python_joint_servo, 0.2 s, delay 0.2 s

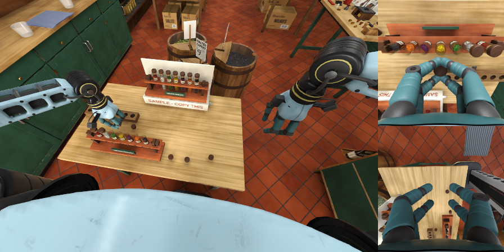R joints 119 63 -113 126 -78 85 61, 384 -220 312, 0 0 -100, -100 2 0, 30, tips 19 -23 131, 19 23 131, -19 23 131, -19 -23 131. L joints 88 87 -105 118 -99 75 122, 376 376 180, 0 1 -100, 1 100 1, 0, tips 19 5 130, 19 -5 131, -19 -7 130, -19 3 131. Torso joints 802. Base. Head 9 59. Camera 119 11 686, 50 8 -86, 16 -99 0
right.servo_j([2.079, 1.100, -1.974, 2.197, -1.359, 1.487, 1.057])
right.gripper.move(0.030)
right.move_thumb(0.019, -0.023, 0.131)
right.move_index(0.019, 0.023, 0.131)
right.move_middle(-0.019, 0.023, 0.131)
right.move_ring(-0.019, -0.023, 0.131)
left.servo_j([1.540, 1.516, -1.832, 2.064, -1.720, 1.316, 2.128])
left.gripper.move(0.000)
left.move_thumb(0.019, 0.005, 0.130)
left.move_index(0.019, -0.005, 0.131)
left.move_middle(-0.019, -0.007, 0.130)
left.move_ring(-0.019, 0.003, 0.131)
torso.move(0.802)
base.move(0.000, 0.000, 0.000)
head.move(0.158, 1.037)

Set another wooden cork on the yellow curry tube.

right.servo_j([2.080, 1.102, -1.974, 2.199, -1.360, 1.487, 1.058])
right.move_index(0.019, 0.024, 0.131)
right.move_middle(-0.019, 0.022, 0.130)
right.move_ring(-0.019, -0.022, 0.130)
left.servo_j([1.532, 1.515, -1.836, 2.060, -1.724, 1.309, 2.128])
left.move_thumb(0.018, -0.014, 0.118)
left.move_index(0.019, 0.026, 0.110)
left.move_middle(-0.019, 0.022, 0.111)
left.move_ring(-0.019, -0.026, 0.109)
head.move(0.160, 1.037)
